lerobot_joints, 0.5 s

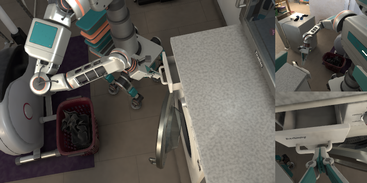R joints 29 63 -43 131 -137 72 -16, 471 -226 926, 37 46 -81, 78 -62 0, 0. L joints 83 39 -21 103 -86 118 -69, 364 163 1430, -20 -85 -48, -91 34 -23, 144. Torso joints 341. Camera 890 -696 1989, -37 29 -88, 79 60 -14
{"right_j1.pos": 29.1, "right_j2.pos": 63.3, "right_j3.pos": -42.8, "right_j4.pos": 130.6, "right_j5.pos": -137.0, "right_j6.pos": 71.8, "right_j7.pos": -15.8, "right_grip.pos": 0, "left_j1.pos": 83.0, "left_j2.pos": 39.0, "left_j3.pos": -20.8, "left_j4.pos": 103.4, "left_j5.pos": -86.1, "left_j6.pos": 118.5, "left_j7.pos": -69.4, "left_grip.pos": 100, "t1.pos": 340.7}

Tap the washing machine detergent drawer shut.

{"right_j1.pos": 36.6, "right_j2.pos": 51.9, "right_j3.pos": -48.3, "right_j4.pos": 122.9, "right_j5.pos": -143.5, "right_j6.pos": 77.9, "right_j7.pos": -16.6, "right_grip.pos": 0, "left_j1.pos": 82.9, "left_j2.pos": 39.1, "left_j3.pos": -20.8, "left_j4.pos": 103.3, "left_j5.pos": -86.1, "left_j6.pos": 118.5, "left_j7.pos": -69.5, "left_grip.pos": 100, "t1.pos": 340.8}
